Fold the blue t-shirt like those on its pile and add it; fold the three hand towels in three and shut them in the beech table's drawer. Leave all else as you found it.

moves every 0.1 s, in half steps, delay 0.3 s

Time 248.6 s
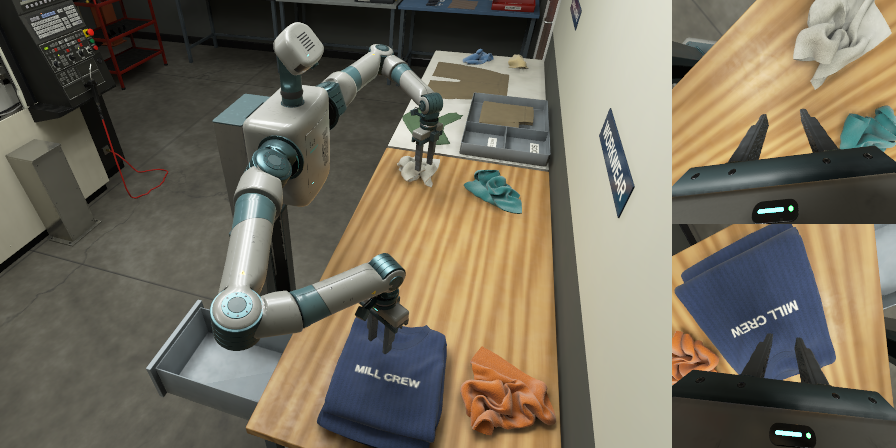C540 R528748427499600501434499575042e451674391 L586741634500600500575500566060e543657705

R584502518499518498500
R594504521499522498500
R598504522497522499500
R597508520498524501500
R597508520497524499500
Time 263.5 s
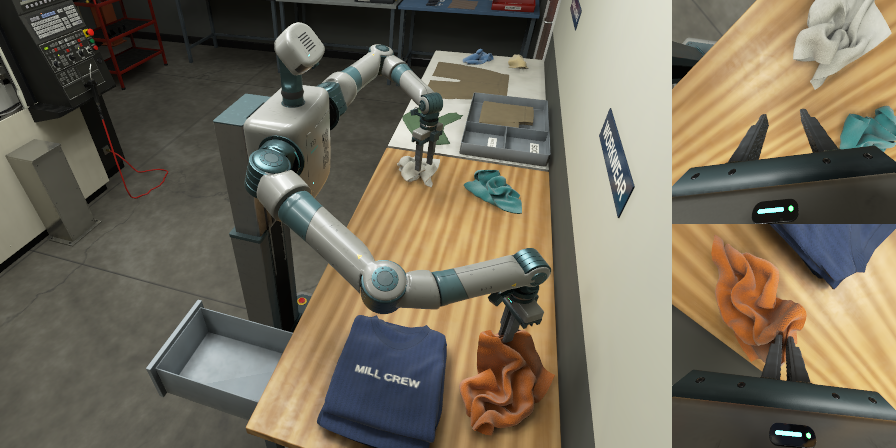C540 R612748434502600503470498595009e526686422 L586741634500600500575500566060e542658705

R507428551509490497500
R507428552509490495500
R505430553509488495500
R505428553509488497500
R506428555509488497500
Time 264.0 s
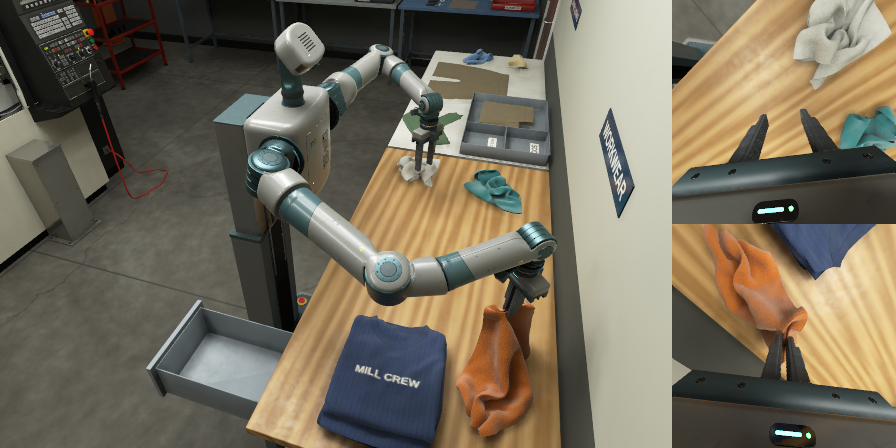C540 R614733444504599510462493592009e528679422 L586741634500600500575500566060e542658705

R505430553509488497500
R503430554509488495500
R502430550509488495500
R500430551509488495500
R500430551510486492500
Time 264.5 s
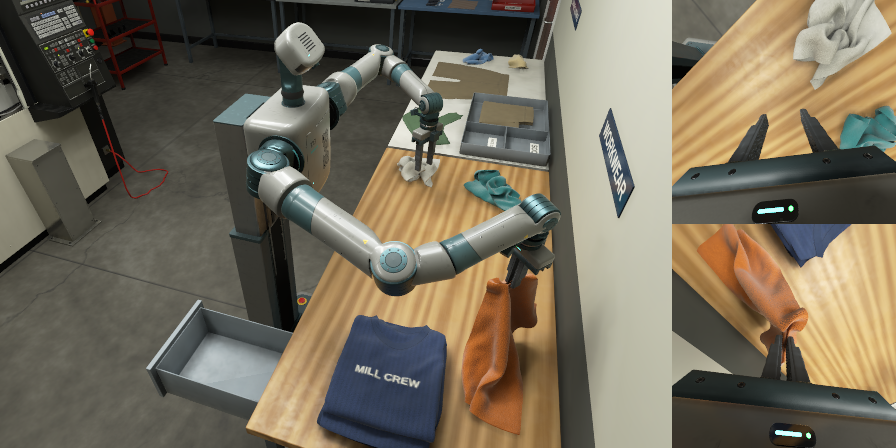C540 R616718456506599516455489588009e532674425 L586741634500600500575500566060e542658705

R498430551510486492500
R495434553509486490500
R491432554509486490500
R489432556511486490500e508472506
R488432557512486492500e502456499
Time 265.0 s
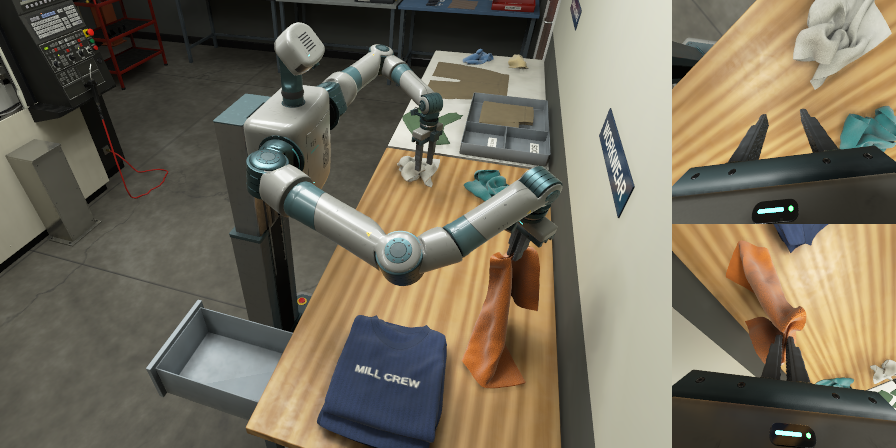C540 R617704467509597523447486583009e535669427 L586741634500600500575500566060e542658705

R486434558512486492500e502456499
R484434558510486492500
R481434557510486492500
R480434560510484492500
R479432558509484490500
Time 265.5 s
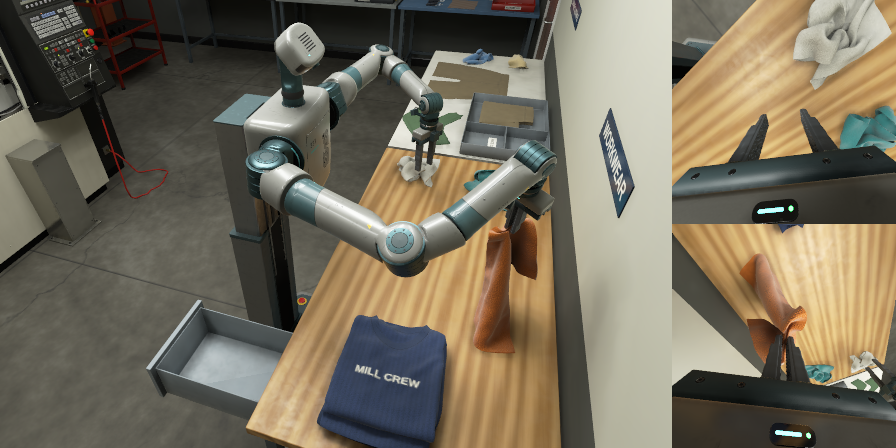C540 R616690478513594530438484577009e536662428 L586741634500600500575500566060e542658705

R477432558511484490500
R476434554511486490500
R476434554512486492500
R478434554510486492500
R478430554510486492500
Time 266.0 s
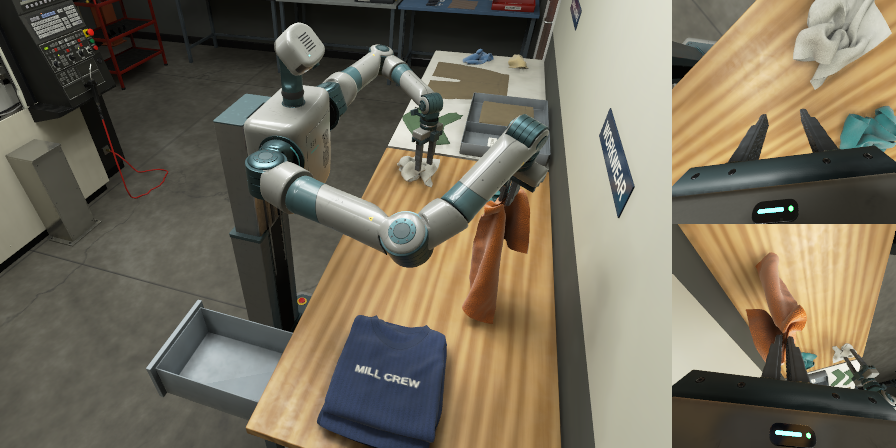C540 R612676491515591538429483569009e537658430 L586741634500600500575500566060e543658705

R477430552511484488500
R477430550510484486500
R476430548511482484500
R476428548511482484500
R476428548513482483500e506482511
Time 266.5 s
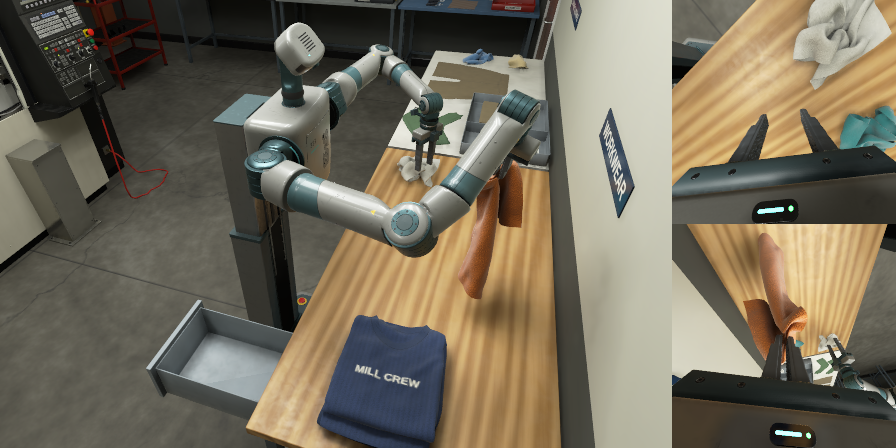C540 R608663503517587546422483560009e540653433 L586741634500600500575500566060e543658705

R474428549513482483500e506478511
R474428547511482482500
R471428546511482482500
R470428544511482482500
R470432544511482484500
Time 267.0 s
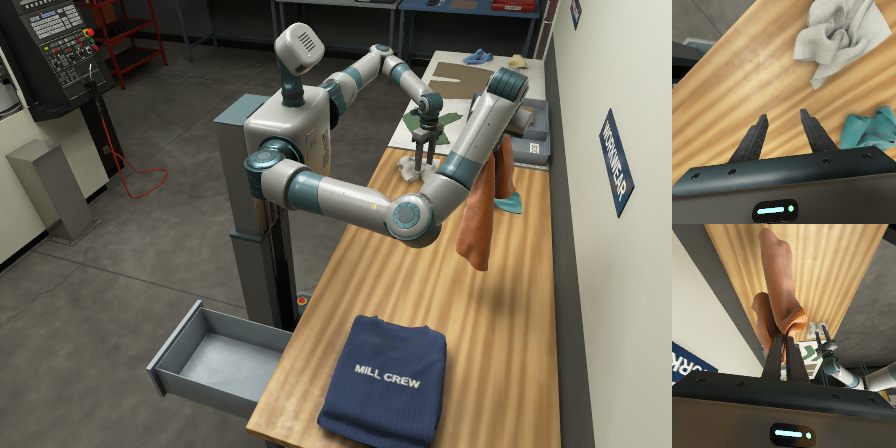C540 R604648513520581555414489549008e541649435 L586741634500600500575500566060e543658705

R474438536511484484500
R477448531510486486500
R482462521
R486474513504494494500
R492486507
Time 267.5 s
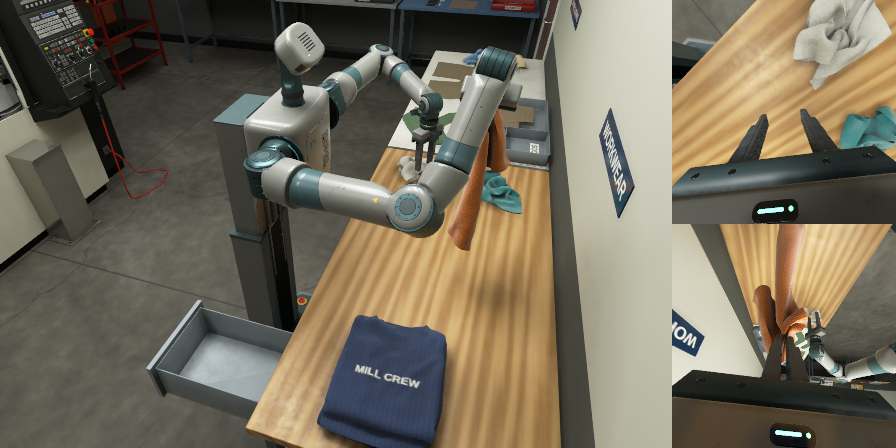C540 R599633523523573564407497536008e542645438 L586741634500600500575500566060e543658705

hold
R496496499501498497500
hold
hold
hold
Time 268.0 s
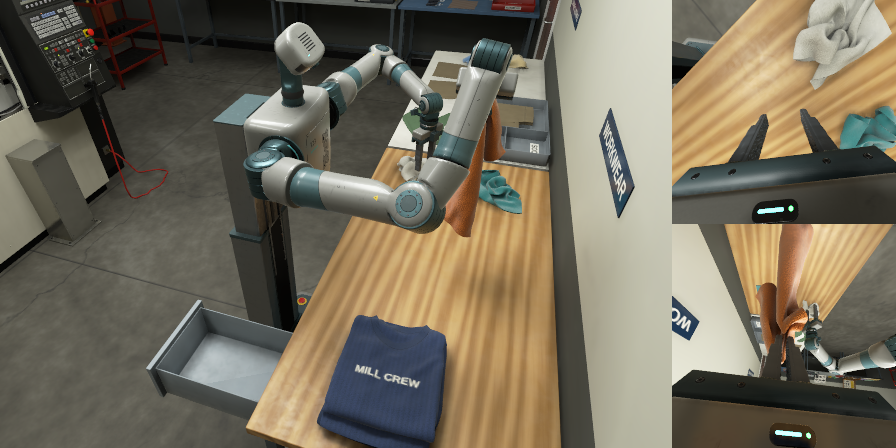C540 R597629526523571567406499533008e543644439 L586741634500600500575500566060e543658705

hold
hold
hold
hold
hold
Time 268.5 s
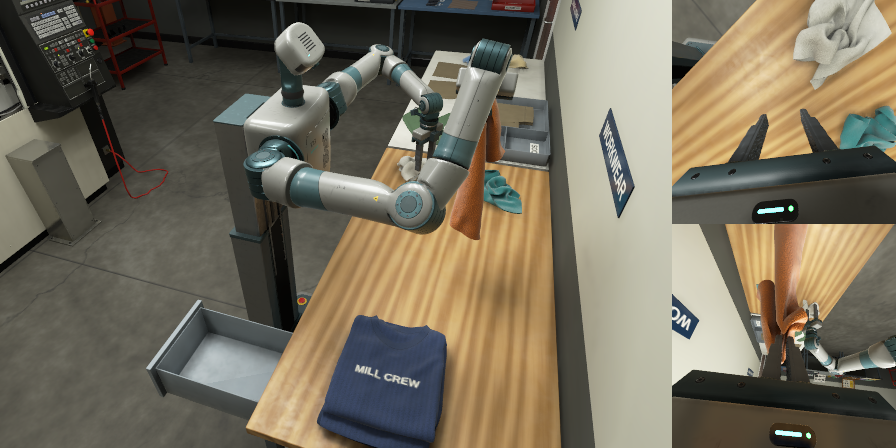C540 R597628526523570567406500533008e543644439 L586741634500600500575500566060e543658705

hold
hold
hold
hold
hold
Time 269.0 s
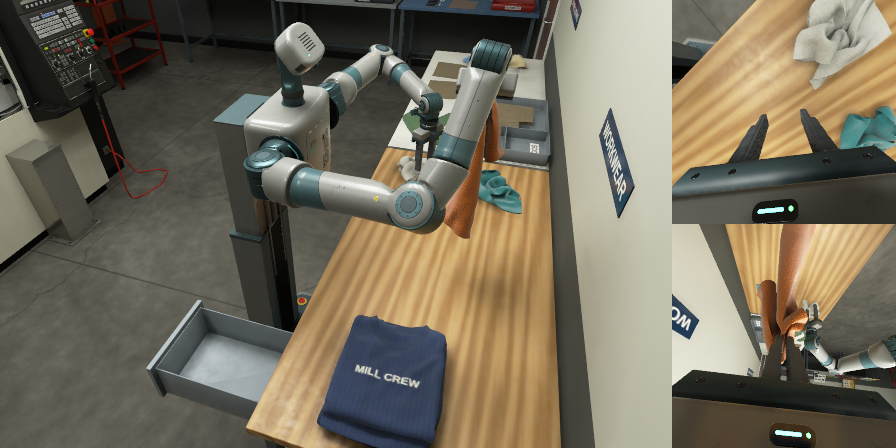C540 R597629526523570567406500533008e543644439 L586741634500600500575500566060e543658705

hold
hold
hold
hold
hold
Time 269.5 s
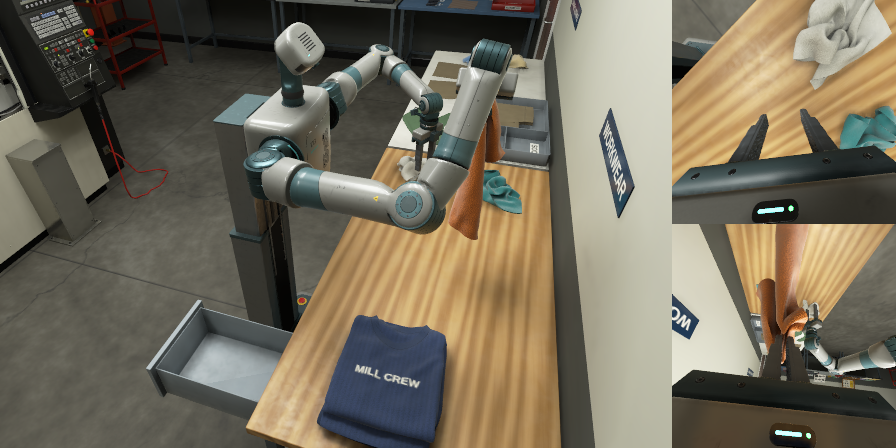C540 R597629526523570567406500533008e543644439 L586741634500600500575500566060e543658705

hold
hold
hold
hold
hold
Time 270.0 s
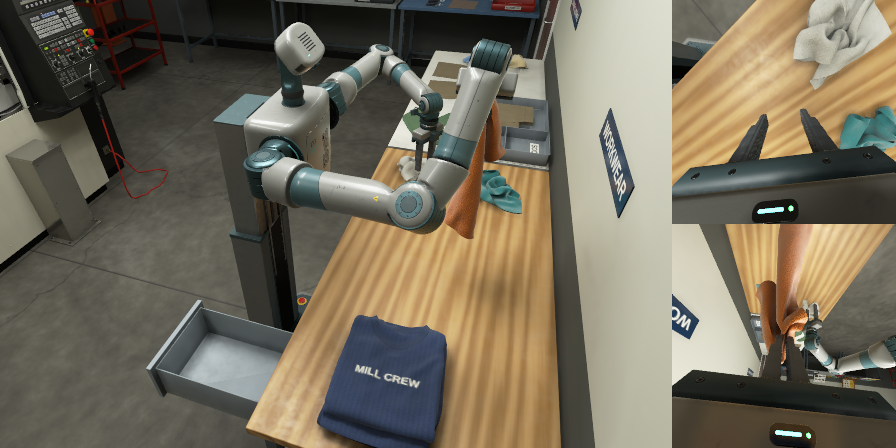C540 R597628526523570567406500533008e543644439 L586741634500600500575500566060e543658705

hold
hold
hold
hold
hold
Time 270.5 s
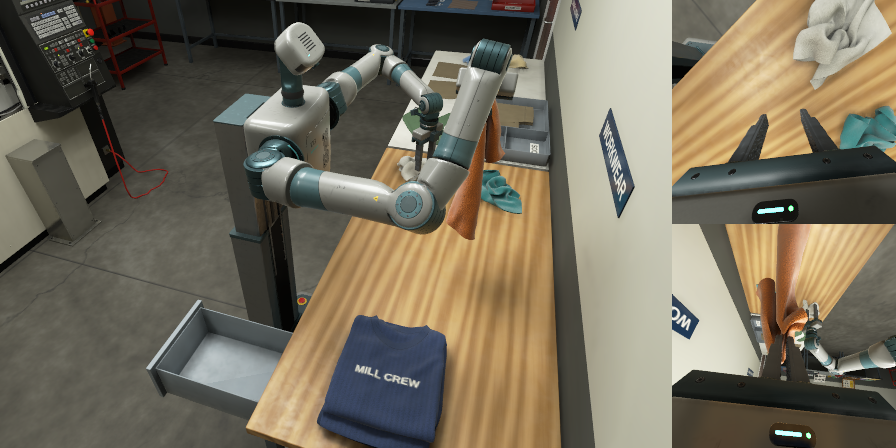C540 R597628526523570567406500533008e543644439 L586741634500600500575500566060e543658705

hold
hold
hold
hold
hold
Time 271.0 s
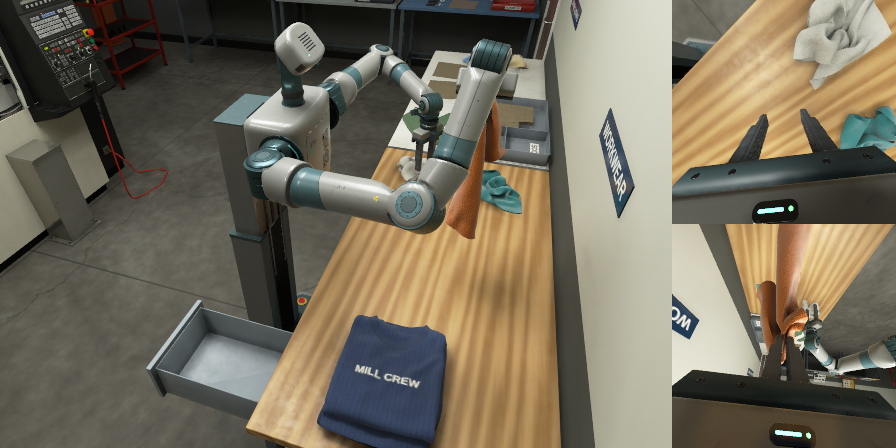C540 R597629526523570567406500533008e543644439 L586741634500600500575500566060e543658705

hold
hold
hold
hold
hold
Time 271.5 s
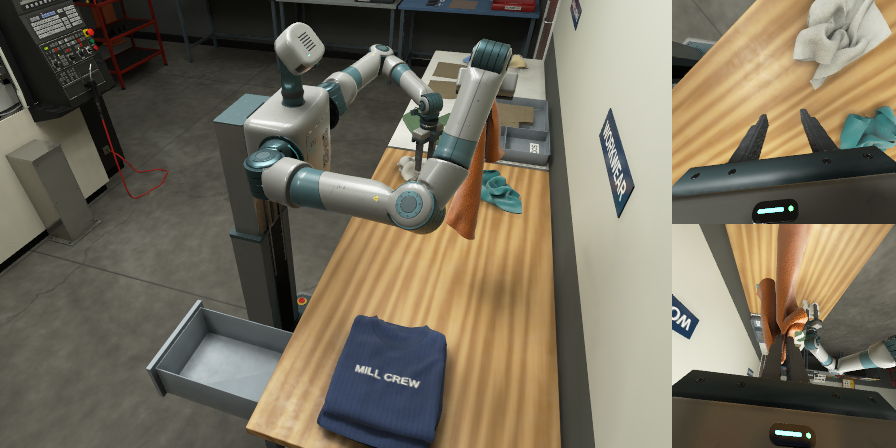C540 R597629526523570567406500533008e543644439 L586741634500600500575500566060e543658705

hold
hold
hold
hold
hold
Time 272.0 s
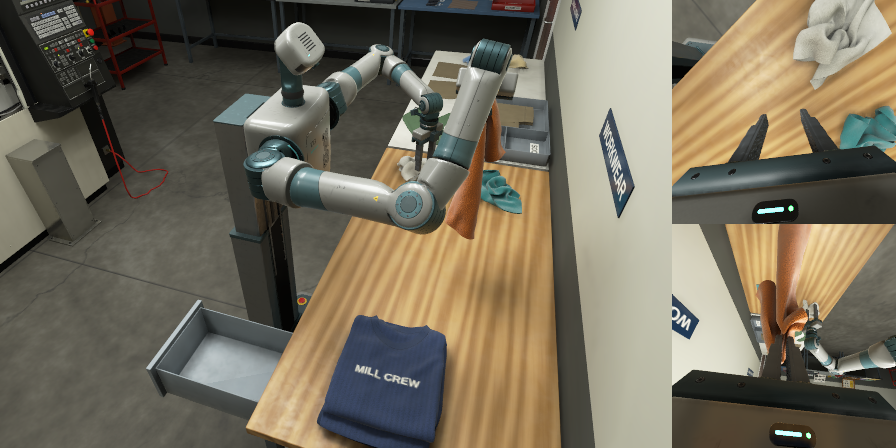C540 R597629526523570567406500533008e543644439 L586741634500600500575500566060e543658705

hold
hold
hold
hold
hold
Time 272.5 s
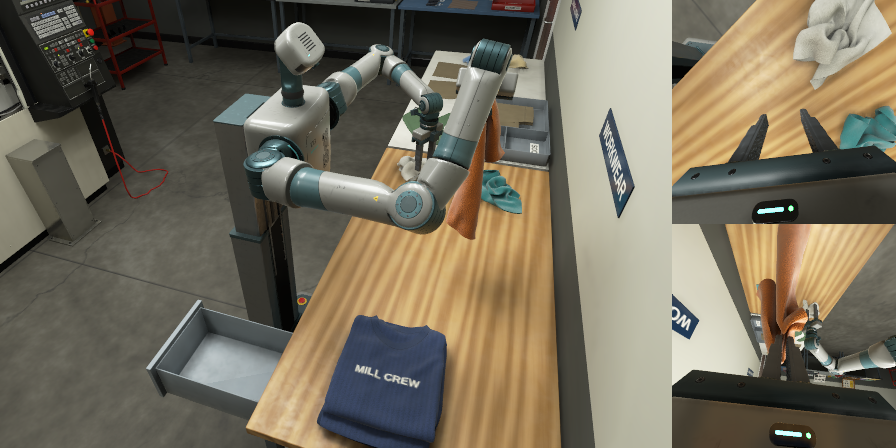C540 R597629526523570567406500533008e543644439 L586741634500600500575500566060e543658705

R495500497497498499500 L499496496498502501500
R495502497497494499500 L500494494496504499500
R493504498496490499500 L505488490492508501500
R491508499495484497500 L509484484489512499500
R491512497492480496500 L513480477483516499500
R490514495492474496500 L516476471478520499500
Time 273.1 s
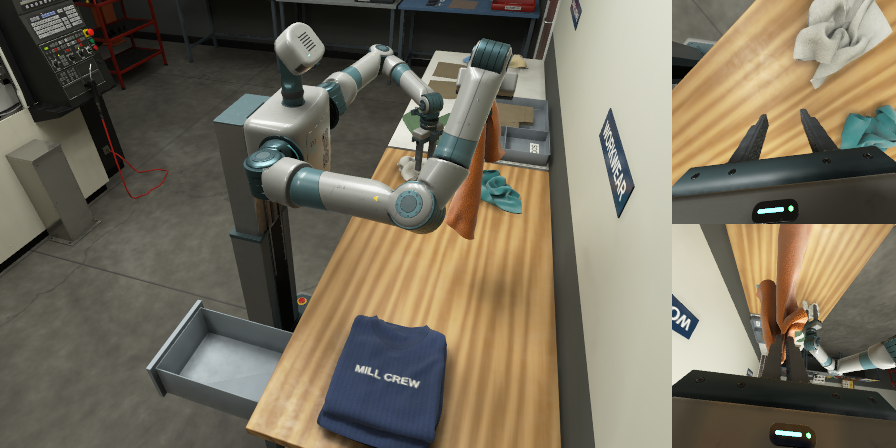C540 R597629526523571567405501532008e543644439 L586741634500600499575501566060e542658705

R490516495491472497500 L517474469477522499500
R488518496490470495500 L518472466475524500500
R489518498488470496500 L516472465475524500500
R488518496488470496500e504486513 L516470465475524500500
R490518495488468496500e498476507 L514470466475524500500
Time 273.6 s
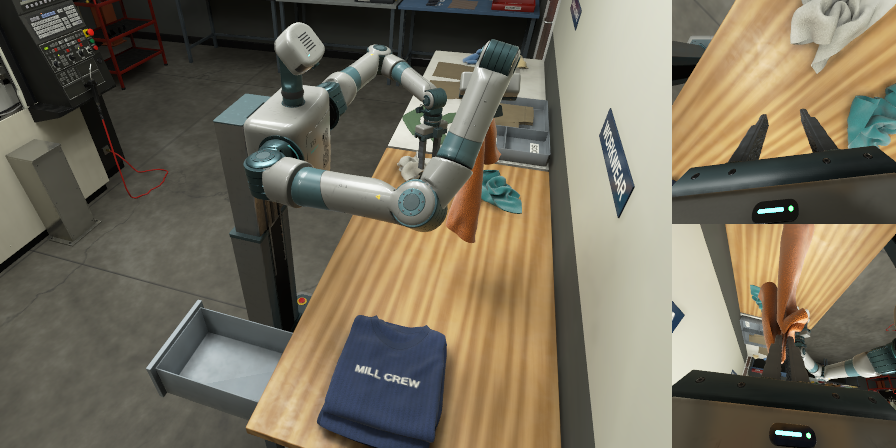C540 R596631525514574566402503518008e544644441 L590737629499599487583508556060e541658706

R489518493490468495500e494470500 L514470466475524500500
R489518493490470495500e494468502 L511470465475524500500
R489518493490470495500e495468504 L511470465475524500500
R489520493490470495500e496468506 L509472465475524500500
R489518493490470495500e503474514 L509472465475524500500
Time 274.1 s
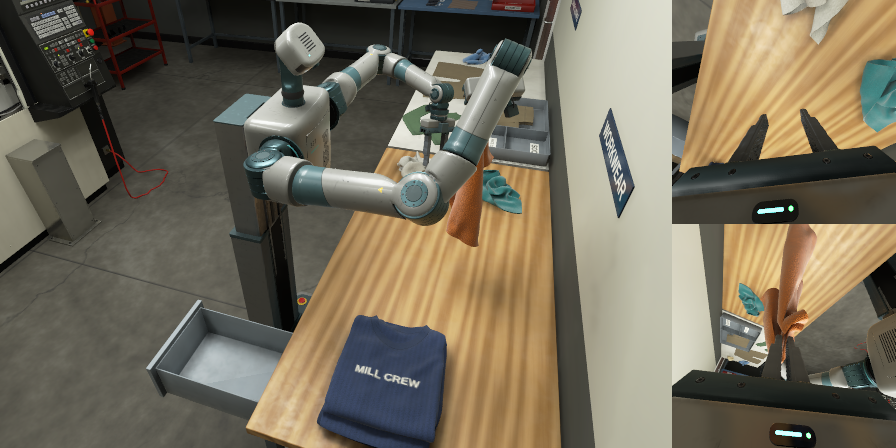C540 R594636525502579562400507495008e545641444 L593732622495595470591517538060e541657706

R489518493490470495500e503476516 L506472466475524500500
R489516493490470495500e504474518 L505470465473524501500
R489518493488468496500e503468520 L504468467472522499500
R491518492488468496500e500466519 L503468465472520497500
R489518493488468496500e498462520 L503470465471518495500
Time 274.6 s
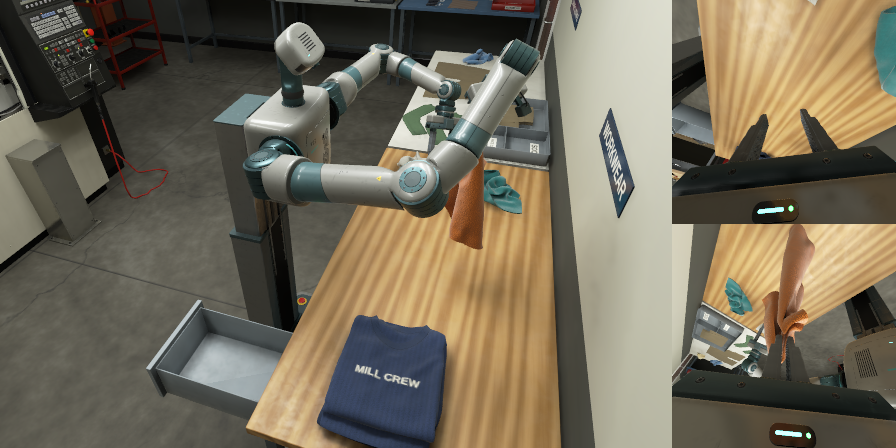C540 R593640524492583555404509473008e544635444 L596726615487588454596523517060e544656705

R491518492490470495500e498464518 L503470465468516494500
R491518492490470495500e498468520 L502470463468514494500
R491518492490470495500e499466522 L502468463468512494500
R491518492488470496500e500468525 L502468463468512494500
R490516491488470496500e500470525 L500468464468512492500
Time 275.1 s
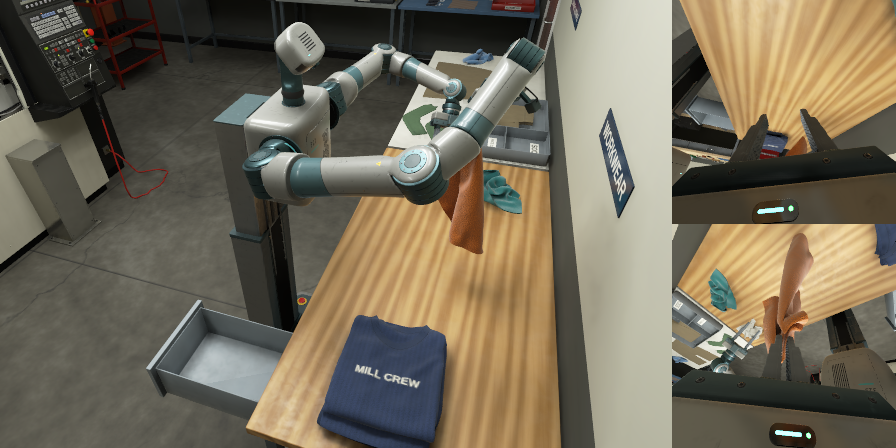C540 R591645523483588545413508452008e544628447 L597720608481577439597523498060e546656704

R490518491490470495500e504478524 L499468465466512493500
R493518492490470495500e505478526 L498470463466512493500
R493518492490468495500e503476528 L496470463466512494500
R493518492488468496500e501472529 L496470463468512494500
R493516492488470496500e499472528 L496468463468512494500
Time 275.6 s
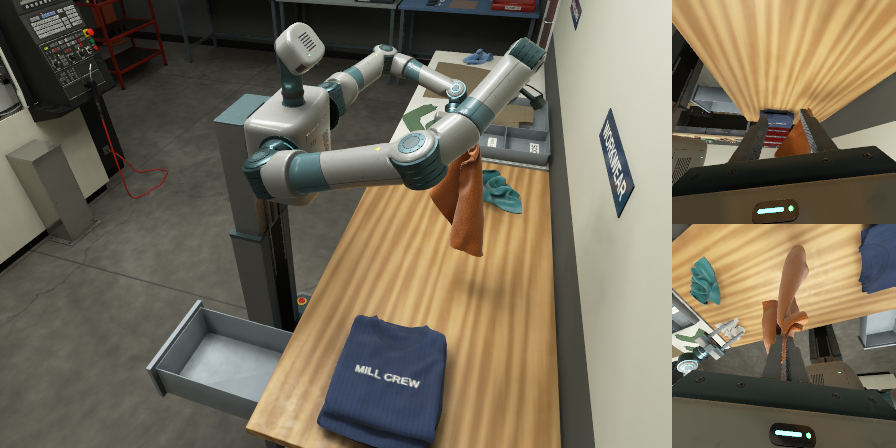C540 R590649521478591534426506434008e543621451 L598714601478562425598516484060e547657703

R493516492491472497500e503480527 L495470466470512493500
R493514492492474496500e504486524 L494472468473510494500
R494512494493478498500e503488522 L494478475477508495500
R494508494495484497500e501486516 L494482481482506496500
R494504496495488497500e499486515 L496488487489504498500
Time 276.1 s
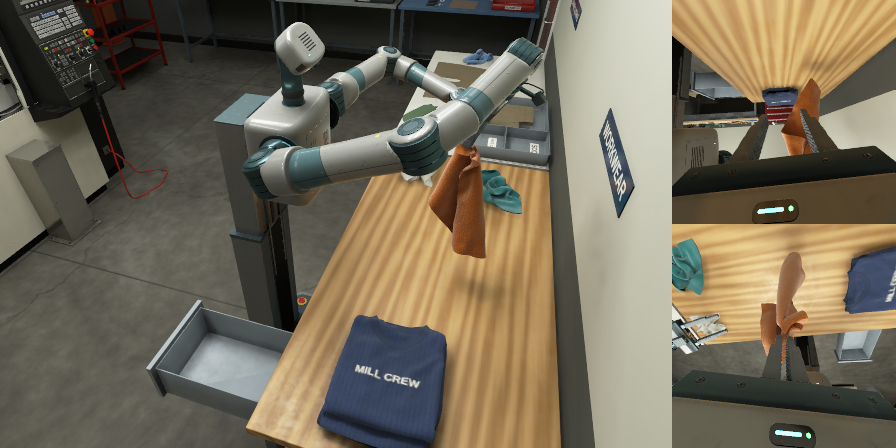C540 R590653520474594521442502419008e543616456 L598708593473544415596506473060e550658701

L495492491
hold
hold
hold
hold
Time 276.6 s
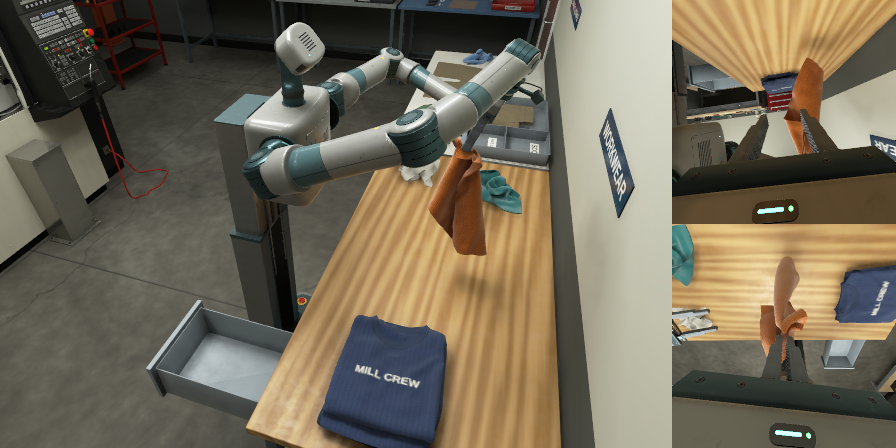C540 R589655519473595514452500412008e542612458 L597705589470534411595500468060e552659700

hold
hold
hold
hold
hold
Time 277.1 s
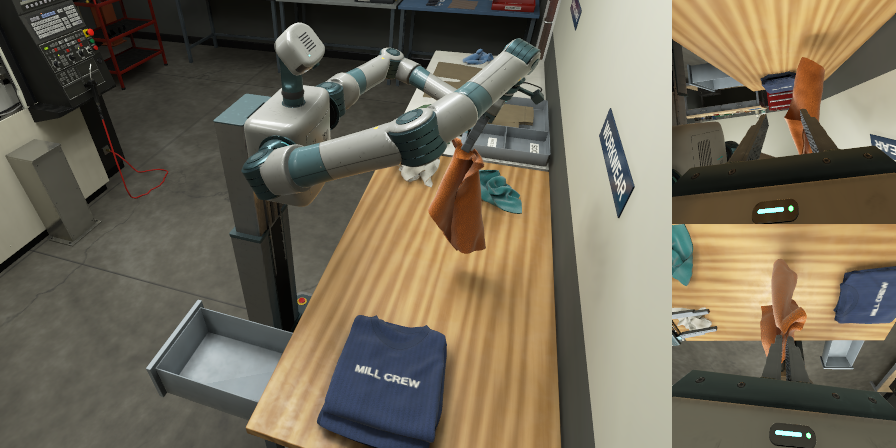C540 R589655519473595514452500412008e542612458 L597705589470534411595500468060e552659700

hold
hold
hold
hold
hold
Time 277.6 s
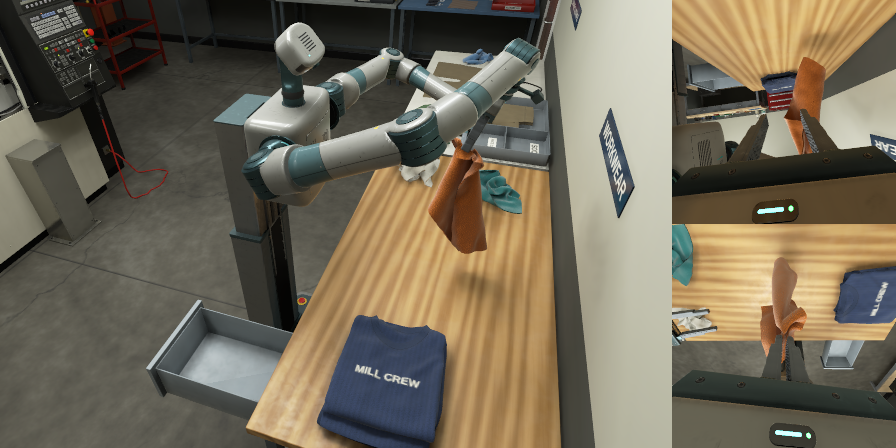C540 R589655519473595514452500412008e542612458 L597705589470534411595500468060e552659700

hold
hold
hold
hold
hold
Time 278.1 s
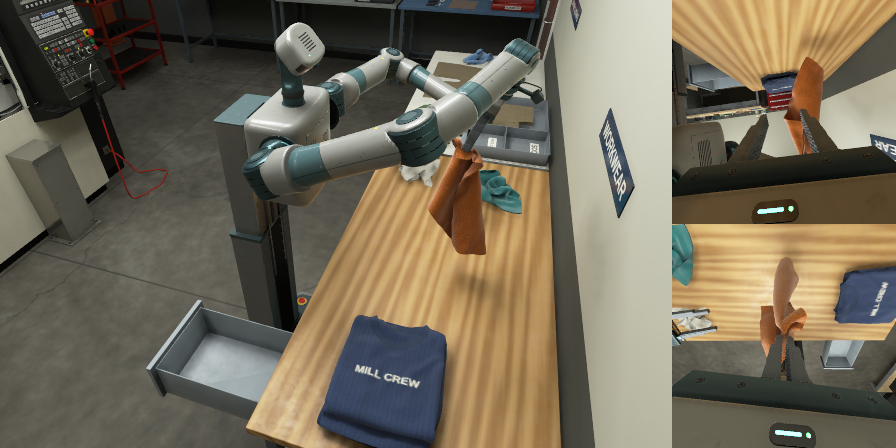C540 R589655519473595514452500412008e542612458 L597705589470534411595500468060e552659700

hold
hold
hold
hold
hold
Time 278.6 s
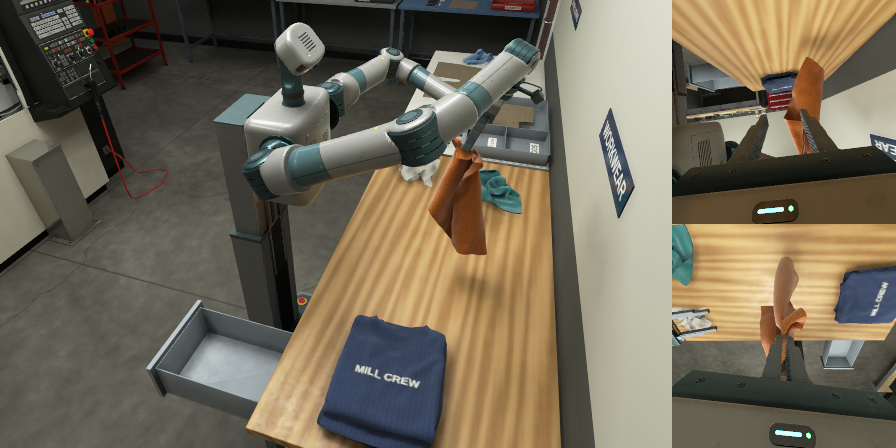C540 R589655519473595514452500412008e542612458 L597705589470534411595500468060e552659700

hold
hold
hold
hold
hold
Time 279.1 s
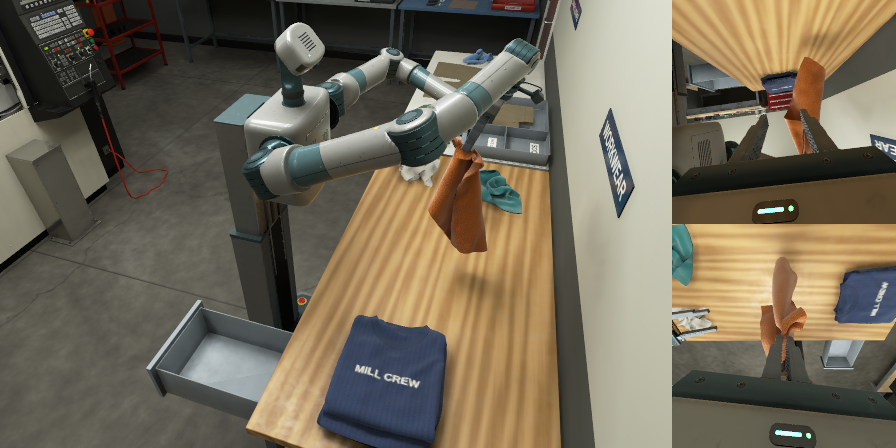C540 R589655519473595514452500412008e542612458 L597705589470534411595500468060e552659700

hold
hold
hold
hold
hold
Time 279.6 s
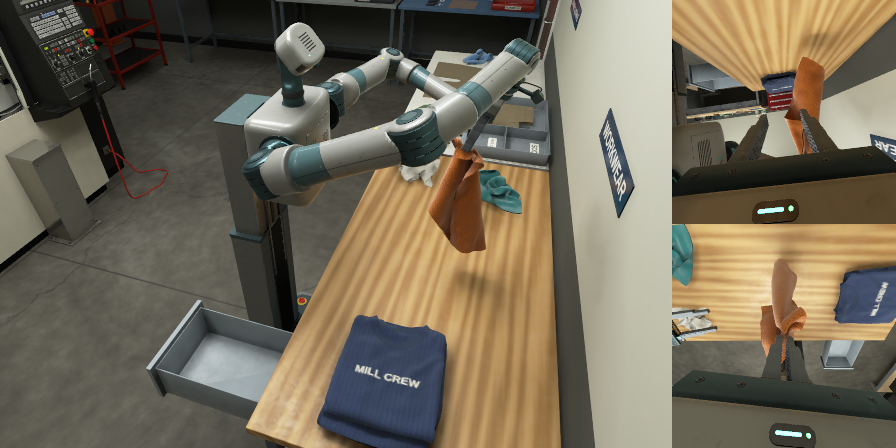C540 R589655519473595514452500412008e542612458 L597705589470534411595500468060e552659700

hold
hold
hold
hold
hold
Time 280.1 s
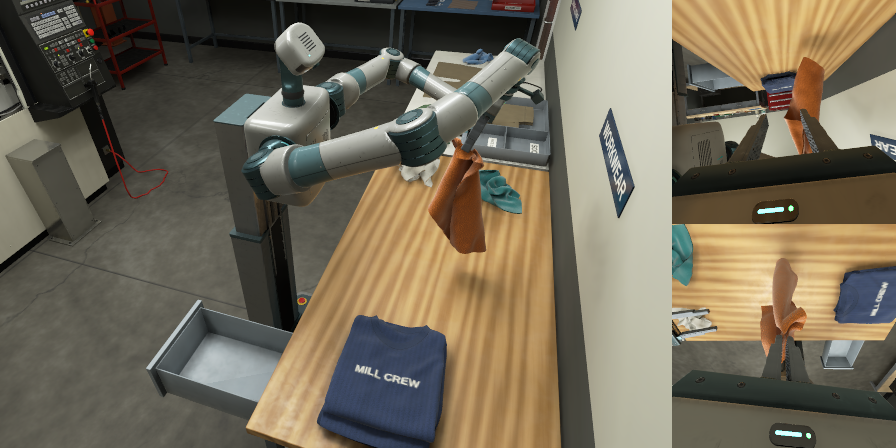C540 R589655519473595514452500412008e542612458 L597705589470534411595500468060e552659700

hold
hold
hold
hold
hold
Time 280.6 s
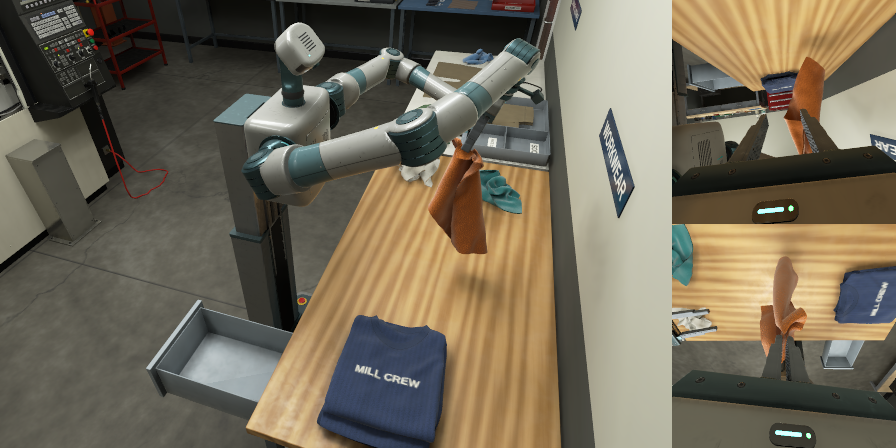C540 R589655519473595514452500412008e542612458 L597705589470534411595500468060e552659700

hold
hold
hold
hold
hold
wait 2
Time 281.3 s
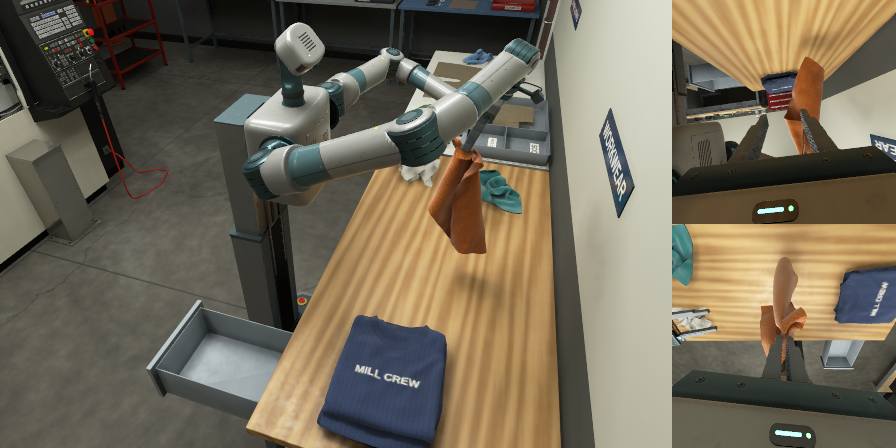C540 R589655519473595514452500412008e542612458 L597705589470534411595500468060e552659700

hold
hold
hold
hold
hold
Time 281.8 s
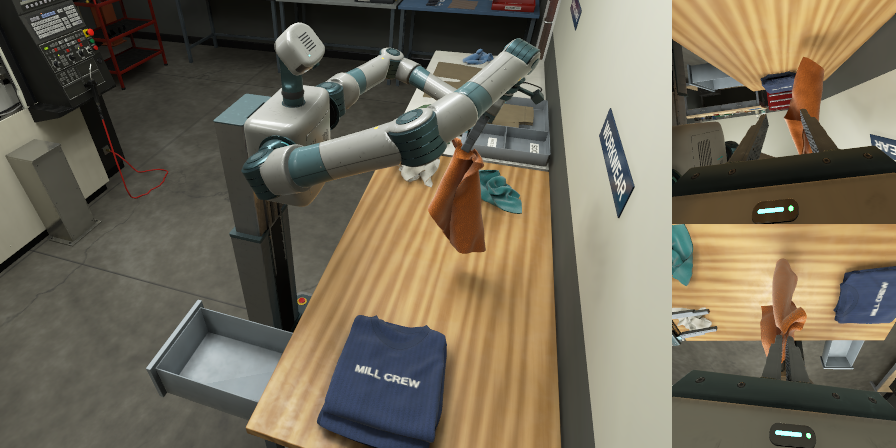C540 R589655519473595514452500412008e542612458 L597705589470534411595500468060e552659700

hold
hold
hold
hold
hold
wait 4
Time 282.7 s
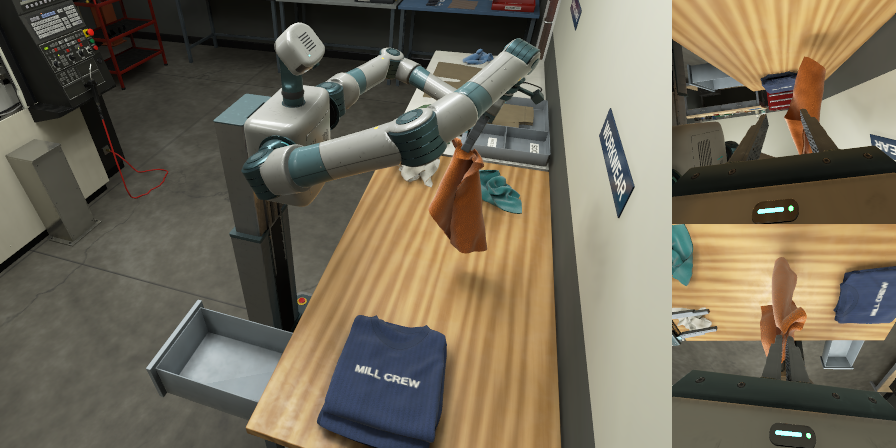C540 R589655519473595514452500412008e542612458 L597705589470534411595500468060e552659700

hold
hold
hold
hold
hold
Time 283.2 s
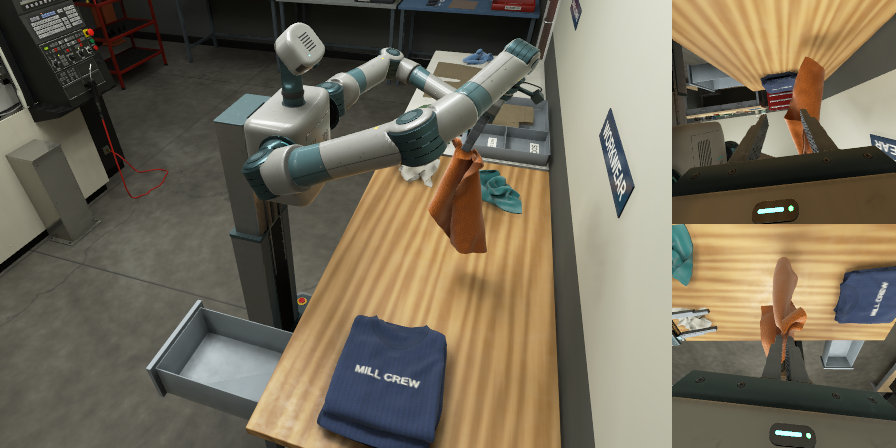C540 R589655519473595514452500412008e542612458 L597705589470534411595500468060e552659700

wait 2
L498494494
L499490490498500501497
L499484479
L502478468
L504472454
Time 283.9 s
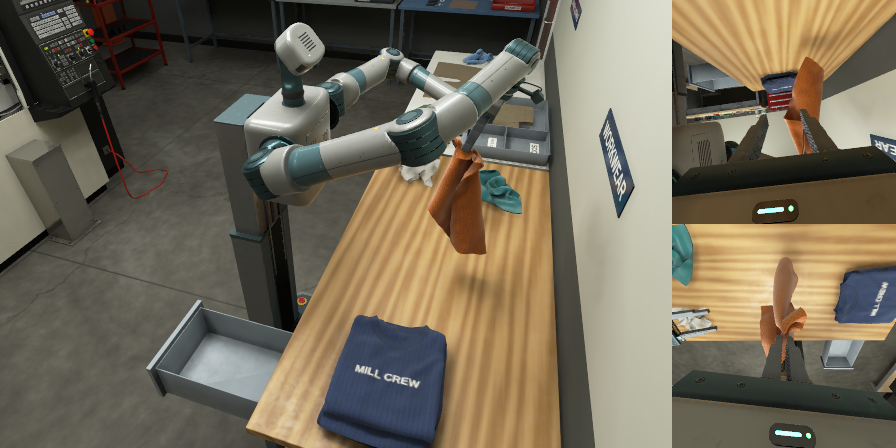C540 R589655519473595514452500412008e542612458 L597705589470534411595500468058e553659699

L505468446498500501497
L504466437e536502475
L504466435497500499500e537508473
Re506504506 L500468432e537514471
L500470432497500499496e536516469
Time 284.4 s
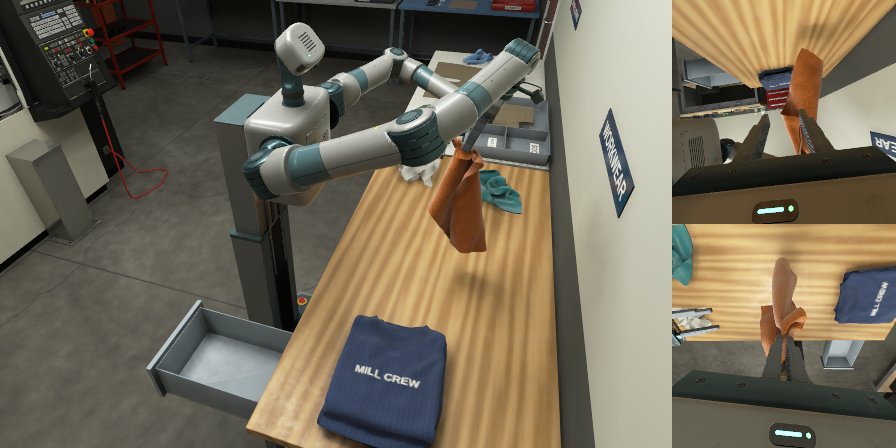C540 R589655519473595514452500412008e542612458 L599700581470533411595501468054e556658697

L498472433e535518467
L498476433496500501500e535522467
L496480432e535522467
L495484430496500501495e538526462
L493488429e539524459
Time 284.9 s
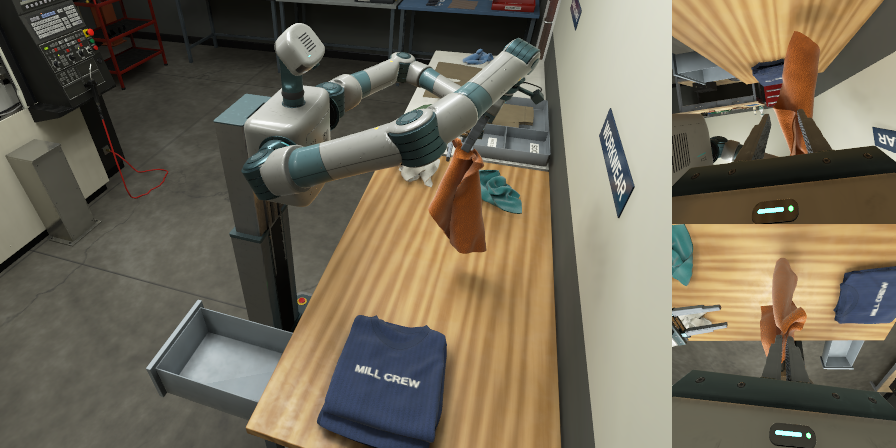C540 R589655519473595514452500412008e542613458 L600694567469532410595500467050e563661691

L495490428e538528457
L493494429e538528456
L491494429500498500497e534534457
L486496429e532534457
L481498431e531532456
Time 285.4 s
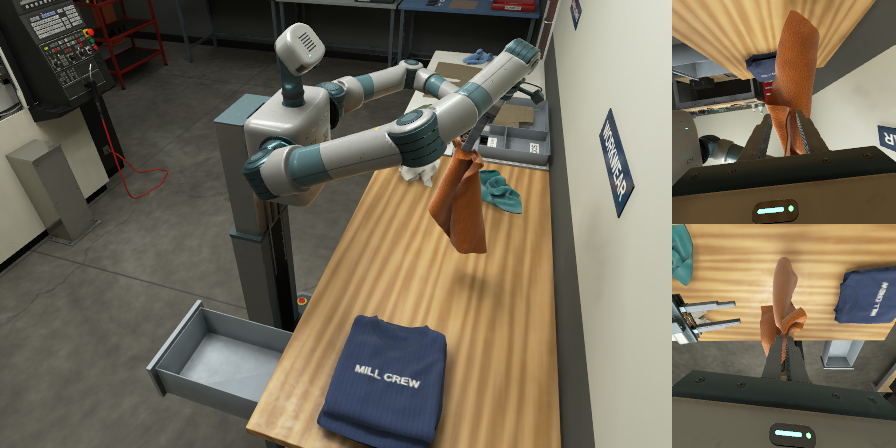C540 R589655519473595514452500412008e542613458 L599692553469530410594500467045e570665684

L477500432
L476504436
L479506444
L481508451
L484504465
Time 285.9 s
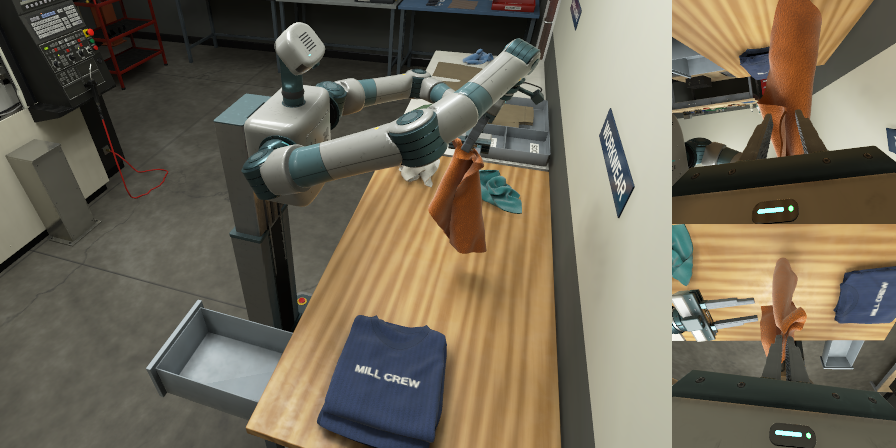C540 R589655519473595514452500412008e542613458 L596692538469531410595500468042e577671675

L490502476
hold
hold
hold
hold
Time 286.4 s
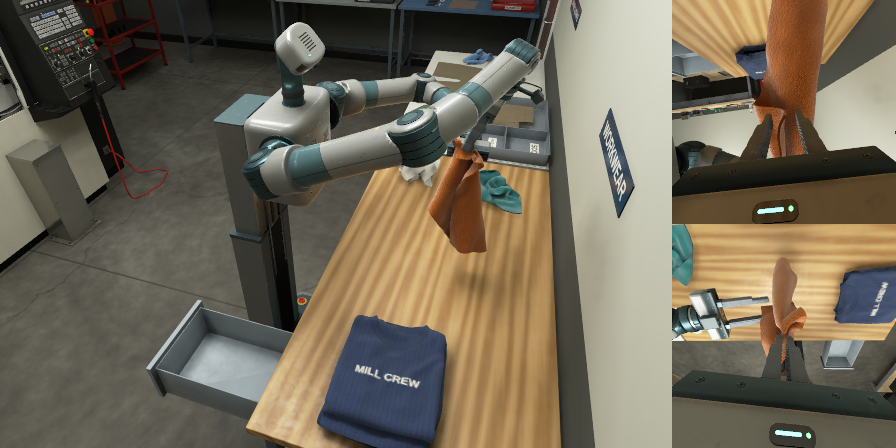C540 R589655519473595514452500412008e542613458 L594693530469530410595500468042e581673669

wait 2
L496498495502500499478
L495500491502500499467
hold
L494500494
hold
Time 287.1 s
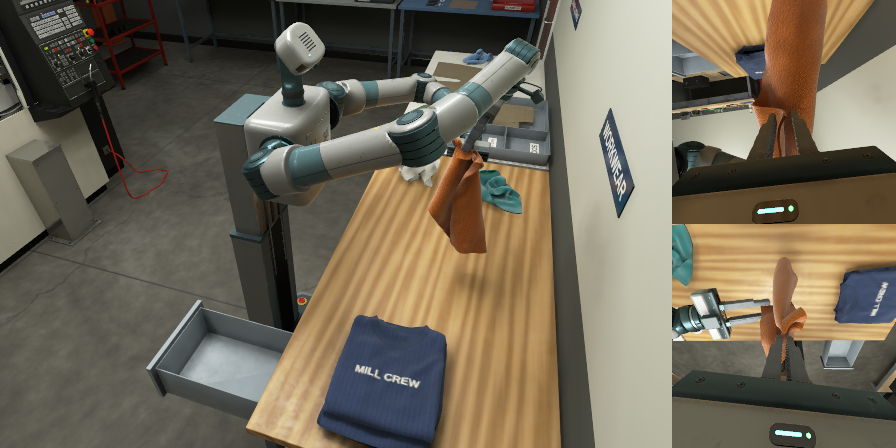C540 R589655519473595514452500412008e542613458 L594693530469531410595500468013e581673669

hold
hold
L497498499499500498495
hold
hold
L497498499500500500500
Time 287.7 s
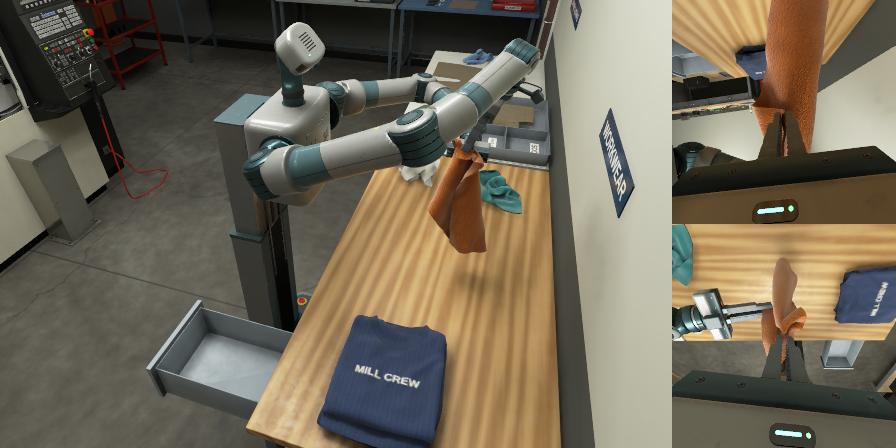C540 R589655519473595514452500412008e542613458 L593693529469531410595500468009e582672668

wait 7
R495498497500502500500 L496496501502500499500
R494498496502504499500 L496494501504500499500
R493498492503508501500 L497488505508500497500
R492498488503514501500 L498482507511500496500
R490498484503520501500 L499474511517500494500e506446500
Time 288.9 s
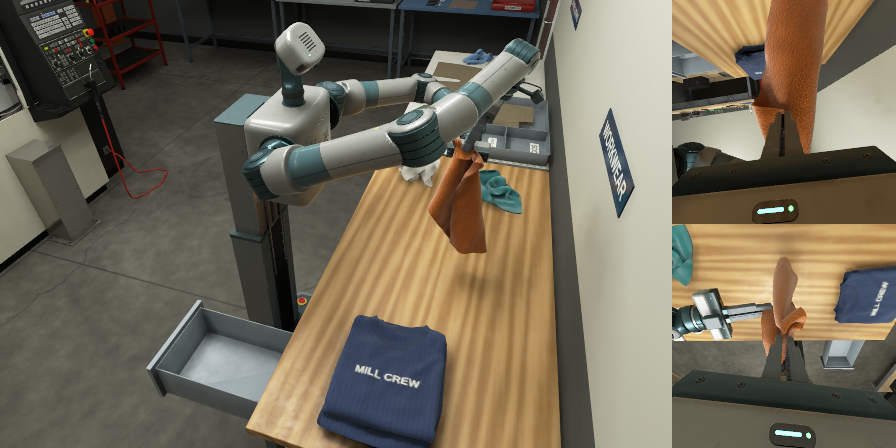C540 R589655519473595514451500413008e542613458 L593693529469531410595500468004e582673668

R487498481503524501500e484498472 L498470513521500493500
R487498479503528501500 L496468514525500492500
R484498478503530503500 L496466514525500492500
R487500479503532503500 L496468514525500492500
R486500477503532503500 L499468515525500492500
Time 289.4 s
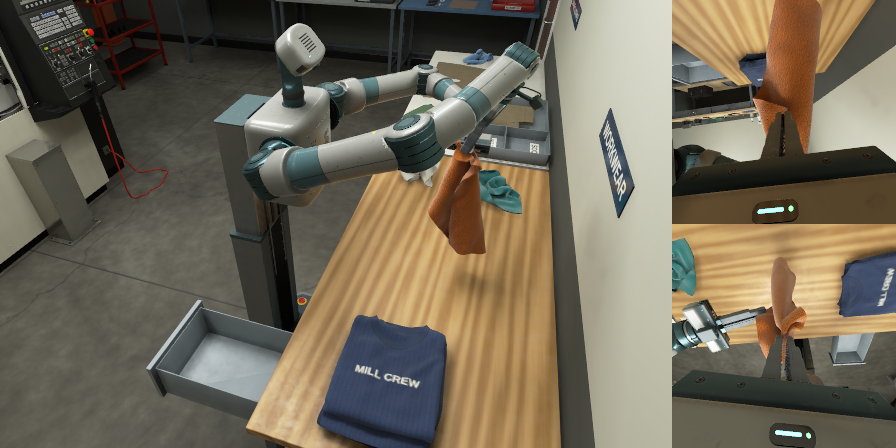C540 R588655517475595519441501419008e540613454 L594689531471541414595500468004e582664669

R487500479503532503500 L498468513525500492500
R486500477503532501500 L498468513527500491500
R487500479503530501500e475498464 L498470511527500491500
R486500477503530501500e473496465 L497470509527500491500
R486500477503530503500 L494472508525500492500
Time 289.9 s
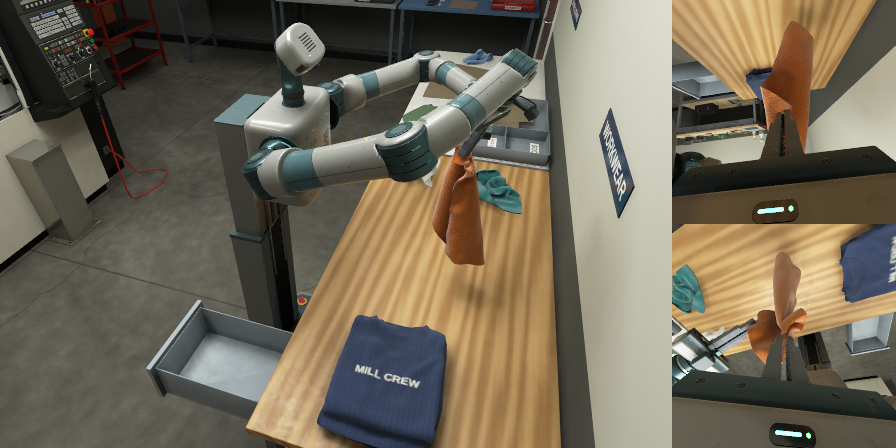C540 R586656512478594527423501437008e534613443 L594682535474559423595500468004e583649666

R484500478503532503500 L494472506525500492500
R486500477503532503500 L494474506525500492500
R487500479503532501500 L496472506525500492500
R487500479503532501500 L496474506525500492500
R487500479502532499500 L495474504525500492500
